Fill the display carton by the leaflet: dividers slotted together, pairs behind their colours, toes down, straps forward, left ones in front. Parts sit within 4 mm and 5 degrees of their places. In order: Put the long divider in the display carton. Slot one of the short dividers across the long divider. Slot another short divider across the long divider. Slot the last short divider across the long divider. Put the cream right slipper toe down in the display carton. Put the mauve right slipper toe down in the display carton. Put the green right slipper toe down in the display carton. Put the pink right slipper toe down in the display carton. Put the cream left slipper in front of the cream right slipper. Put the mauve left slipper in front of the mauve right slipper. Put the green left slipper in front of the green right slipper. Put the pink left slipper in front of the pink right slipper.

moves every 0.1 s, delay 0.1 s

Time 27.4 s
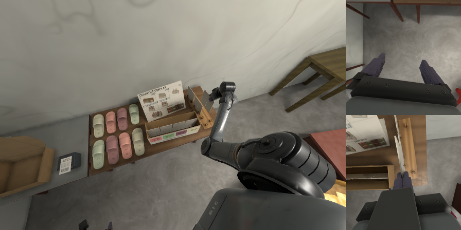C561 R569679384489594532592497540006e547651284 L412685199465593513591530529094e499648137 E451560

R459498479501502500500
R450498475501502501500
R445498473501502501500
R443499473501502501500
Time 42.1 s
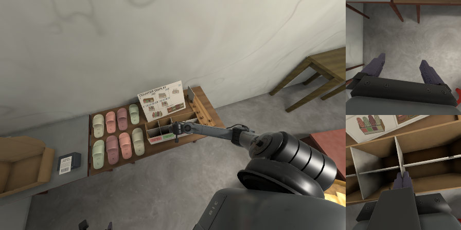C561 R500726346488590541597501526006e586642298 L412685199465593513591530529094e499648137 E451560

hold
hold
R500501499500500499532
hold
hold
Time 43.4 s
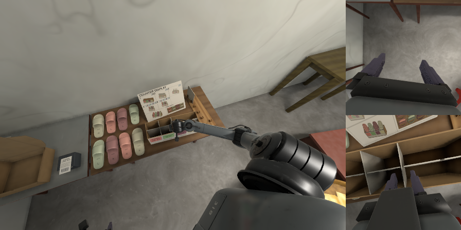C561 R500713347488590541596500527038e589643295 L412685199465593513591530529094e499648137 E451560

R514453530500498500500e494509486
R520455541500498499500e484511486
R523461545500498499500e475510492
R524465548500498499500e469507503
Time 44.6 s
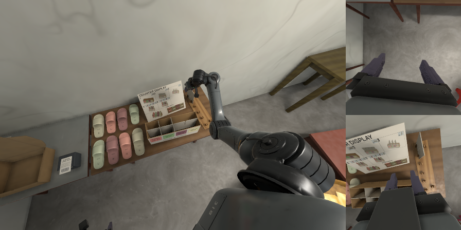C561 R531667407486591540593499536038e559638311 L412685199465593513591530529094e499648137 E451560

R528474553
R527478554501498499500
R526485554
R524496545501499499500
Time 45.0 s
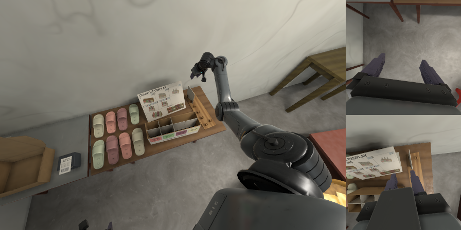C561 R542658431485591539592498539038e567619329 L412685199465593513591530529094e499648137 E451560

R517508530
R510513516
hold
R502502502
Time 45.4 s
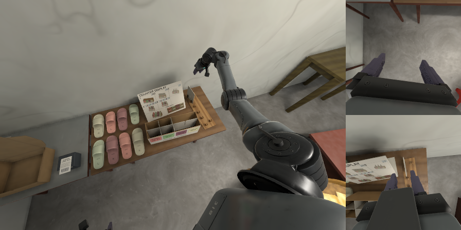C561 R546661439485591540592498540038e570612333 L412685199465593513591530529094e499648137 E451560

hold
R501501500500500499500
hold
hold
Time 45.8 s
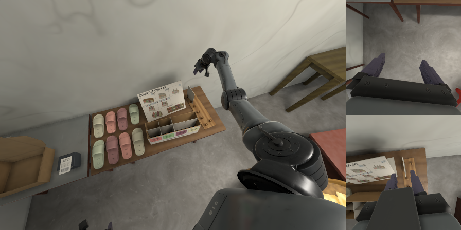C561 R547661439486591540592497540038e570612333 L412685199465593513591530529094e499648137 E451560

R500501500 L500501500
R500505500e500505500 L500505500e500505500
R500511500e500511500 L500511500e500511500
R500516500e500517500 L500516500e499517499
R500520500e500520500 L500520500e500520500
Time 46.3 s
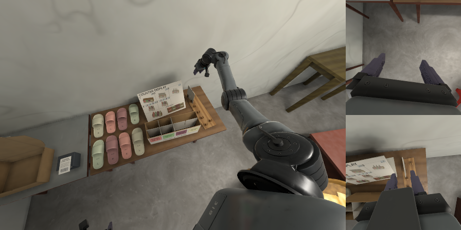C561 R547662439486591540592497540038e570613333 L412685199465593513591530529094e499649137 E451560

R500524500e500521500 L500524500e504521503
R500525500e500521500 L500525500e505521505
R501522500e500521500 L500523499e502521503
R500520500e500521500 L500520500e500520500
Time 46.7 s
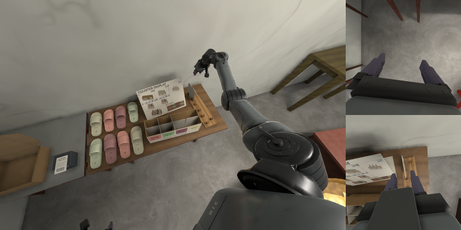C561 R547663439486591540592497540038e570613333 L412687199465593513591530529094e500650138 E451560

R500520500e500520500 L500520500e500520499
R500521500e500520500 L500520500e500520500
R500519500e500520500 L500519500e500520500
R500520500e500520500 L500520500e500520500
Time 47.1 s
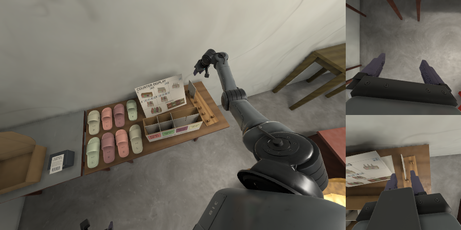C561 R547663439486591540592497540038e570613333 L412687199465593513591530529094e500650138 E451560

R500519500e500520500 L500519500e499520499
R500519500e500520500 L500520500e499520500
R499520500e500520500 L500520500e500520500
R500520500e500520500 L500520500e501520500
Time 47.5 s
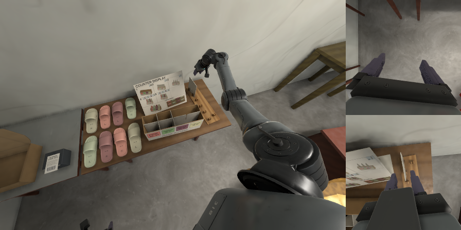C561 R547663439486591540592497540038e570613333 L412687199465593513591530529094e500650139 E451560

R500519500e500520500 L500519500e499520499
R500520501e500520500 L500520500e500520500
R500520501e500520500 L500520500e500520500
R500519500e500520500 L500519500e499520499
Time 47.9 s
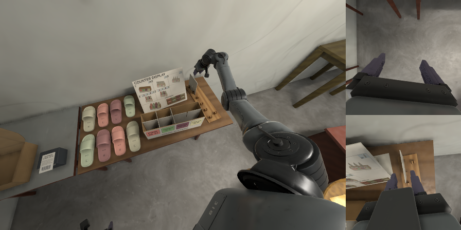C561 R547663439486591540592497540038e570613333 L412686199465593513591530529094e500650138 E451560

R500519500e500520500 L500519500e499520499
R500518500e500520500 L500518500e497520497
R500513500e500518500 L500513500e494519494
R500507500e500511500 L500507500e496512496
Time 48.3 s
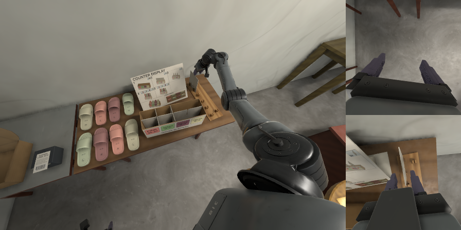C561 R547662439486591540592497540038e570613333 L412686199465593513591530529094e499649137 E451560

Le499504499
hold
hold
hold
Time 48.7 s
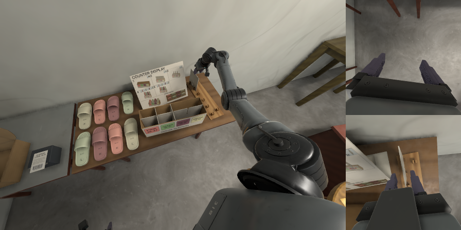C561 R547661439486591540592497540038e570612333 L412684199465593513591530529094e499648136 E451560

R500512499
R500521500
R500524499500499501500
R500522500
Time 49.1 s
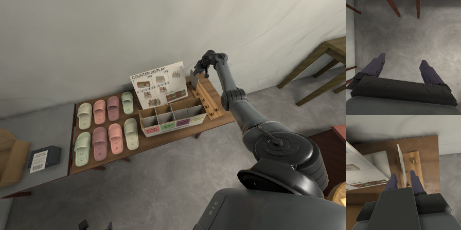C561 R547667439486591540592497540038e570613333 L412684199465593513591530529094e499648136 E451560

R500520500
R500517500
R500510500
hold
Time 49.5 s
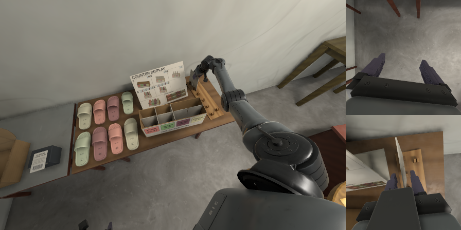C561 R547675439485591540591498540038e570613333 L412684199465593513591530529094e499648136 E451560

hold
hold
R500501500
hold
hold
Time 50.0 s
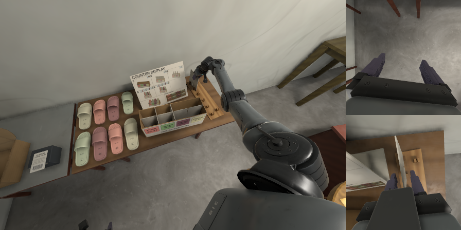C561 R547675439485591540591498540038e569613333 L412684199465593513591530529094e499648136 E451560

hold
R500500500500500500462
hold
hold
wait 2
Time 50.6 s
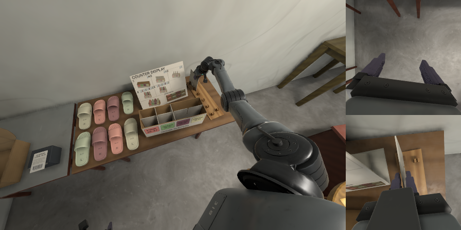C561 R547675439485591540591498540007e569613333 L412684199465593513591530529094e499648137 E451560

hold
R500493500
R500481500
R500470500
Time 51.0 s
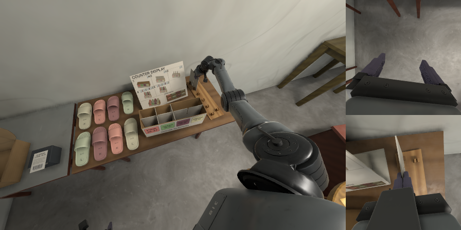C561 R547671439485590540591498540006e570613333 L412684199465593513591530529094e499648137 E451560

R500462500
R500453500
R500443501
R501438500
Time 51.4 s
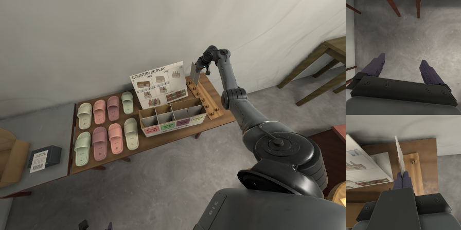C561 R547651439485590540591497540006e569609335 L412684199465593513591530529094e499648137 E451560

R501438498
R502451492
R504473484
R505491483
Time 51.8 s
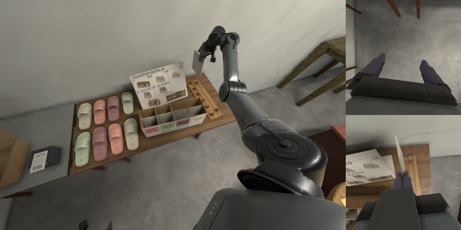C561 R548630436485590540591497540006e564604337 L412685199465593513591530529094e499648136 E451560

R503500490e492507497
hold
hold
hold
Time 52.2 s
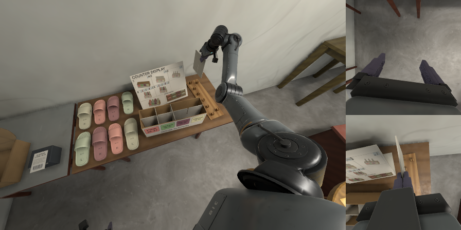C561 R549630433485590540591498540006e562606337 L412685199465593513591530529094e499648137 E451560

hold
hold
B499505500
B498514500
B496525500
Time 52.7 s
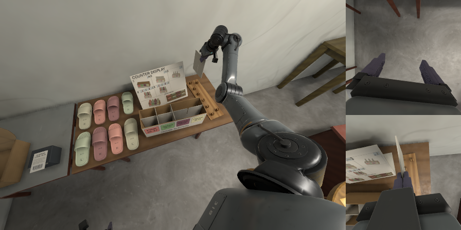C561 R549629434485590540591497540006e562606336 L412685200465593513591530529094e498648136 E451560

B494534500
B493543500
B492550500
B492556500
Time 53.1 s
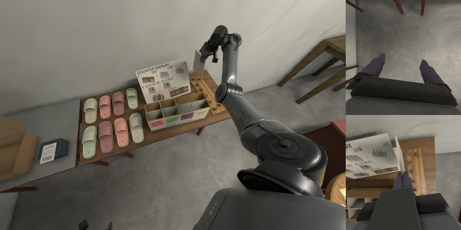C561 R549630433485590540591498540006e562606337 L412685199465593513591530529094e498648136 E451560

B491561501
L499500499 B490564501
B489566500
B490566500
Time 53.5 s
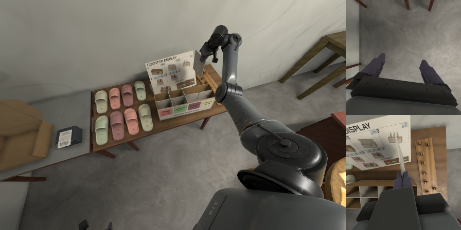C561 R549630433485591540591498540006e562606337 L412685199465593513591530529094e499648137 E451560

B490565500
B490562500
B491558500
B492552500
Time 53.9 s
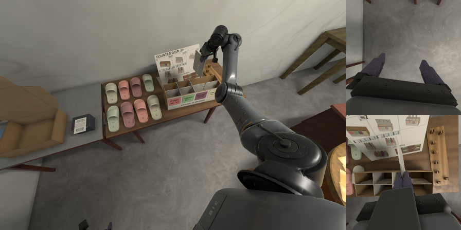C561 R549630433485591540591498540006e562606337 L412685199465593513591530529094e499648137 E451560

B493545500
B494537500
B496528501
B497519501
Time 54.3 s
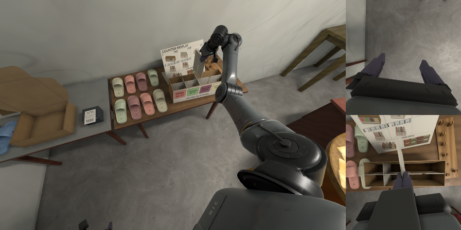C561 R549630433485591540591498540006e562606337 L412685199465593513591530529094e499648137 E451560

B499509500
hold
hold
hold
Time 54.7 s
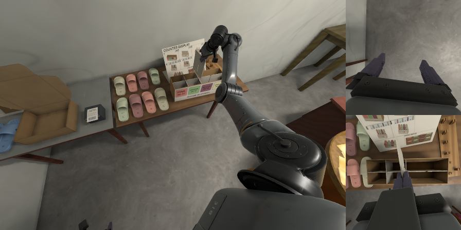C561 R549630433485590540591498540006e562606337 L412685200465593513591530529094e499648137 E451560

hold
R511499499500502500500
R524497500501503501500e503506497
R539495500502505502500e504512494
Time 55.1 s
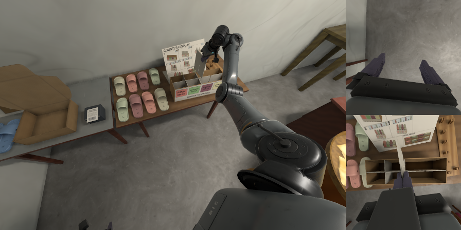C561 R554629433485590541592498538006e563607336 L412685199465593513591530529094e499648137 E451560

R547496498503507502500
R549503497503508502500
R545509498503507501500
R533513499502504501500
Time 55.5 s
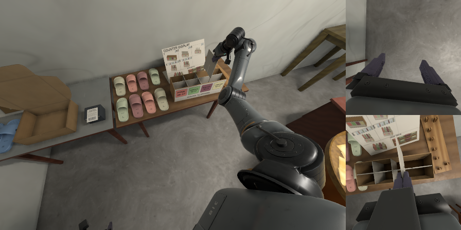C561 R574631432487588546596500528006e569612333 L412685199465593513591530529094e499648137 E451560

R519513499501502501500
R508508499
hold
hold
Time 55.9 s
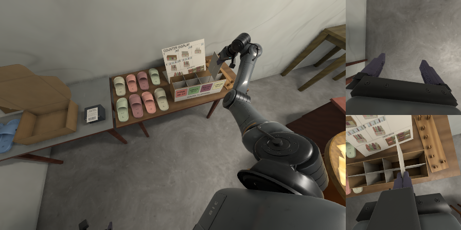C561 R580634432487587547596500527006e573614332 L412685199465593513591530529094e499648137 E451560

hold
hold
R500505501
R500509501
R500508500
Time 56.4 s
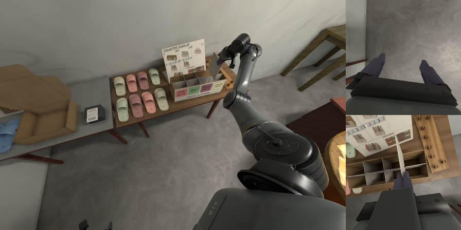C561 R580636432487587547596500527006e574614331 L412685199465593513591530529094e499648137 E451560

R500506500
R500505501499500499500
R500506501498500499500
R499509502498500499500
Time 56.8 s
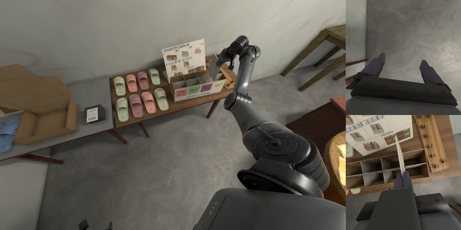C561 R580638433488588546596500527006e575615331 L412685199465593513591530529094e499648137 E451560

R499514503497500499500
R499521503497500499500
R499528504497500499500
R499536502
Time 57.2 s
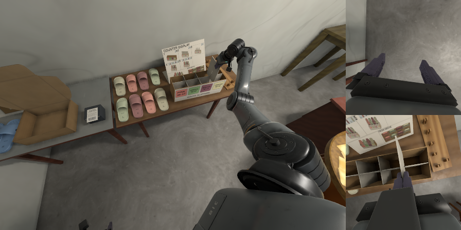C561 R579648434489590541596499527006e578614330 L412685199465593513591530529094e499648137 E451560

R500541500
R500543499
R500542500500500500500
R500537500
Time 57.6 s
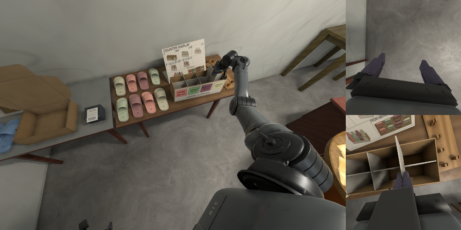C561 R579666434489591541596500527006e582618327 L412685199465593513591530529094e499648137 E451560

R500530500
R500520500
R500511500
R500506500
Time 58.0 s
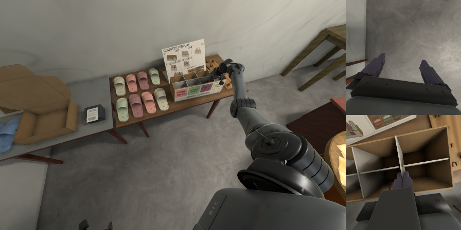C561 R579676434489591541596499527006e582620326 L412685199465593513591530529094e499648137 E451560

R499505500
R500504500
hold
hold
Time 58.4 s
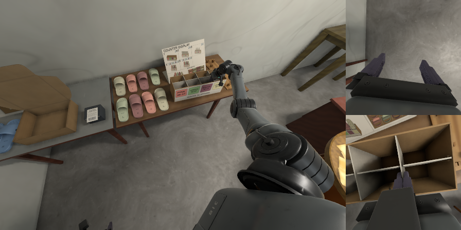C561 R579677434489591541596500527006e582620326 L412685199465593513591530529094e499648137 E451560

hold
R499500500500500500540
R499500500500500500540
R500500500500500500540
R500500500500500500540
R500500500500500500540
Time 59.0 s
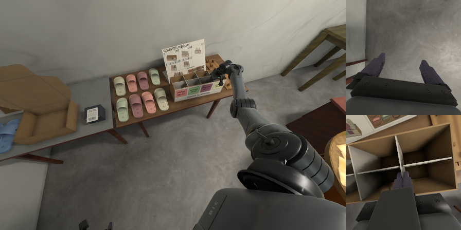C561 R579677434489591541596500527016e582620326 L412685199465593513591530529094e499648137 E451560

R500500500500500500540
R500500500500500500540
R500500500500500500540
R500500500500500500540
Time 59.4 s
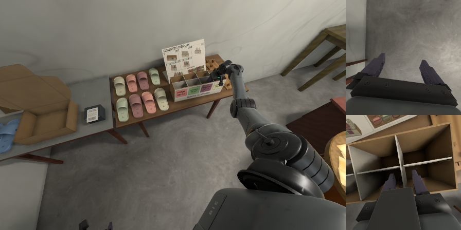C561 R579677434489591541596500527061e582620326 L412685199465593513591530529094e499648137 E451560

R500500500500500500533
hold
hold
R500493500
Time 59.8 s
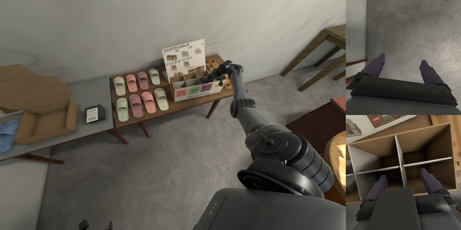C561 R579677434489591541596500527094e582620326 L412685199465593513591530529094e499648137 E451560

R500481500
R500470500
R500462501
R500462500
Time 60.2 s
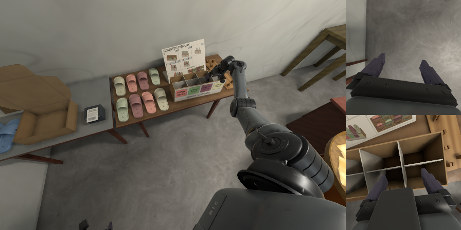C561 R579665434489591541596500527094e582618327 L412685199465593513591530529094e499648137 E451560

R500469500
R501481500
R501492500
hold
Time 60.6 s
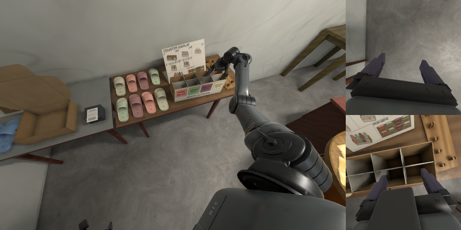C561 R579656434489591541596500527094e580616329 L412685199465593513591530529094e499648137 E451560

hold
B501500500
B505501502
B513503505
B524506509
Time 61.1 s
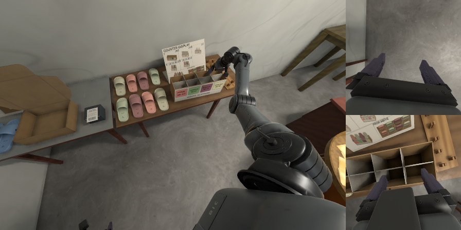C561 R579656434489591541596499527094e579616329 L412685199465593513591530529094e498648137 E451560

B534508513
B542510517
B549513520
B555515522
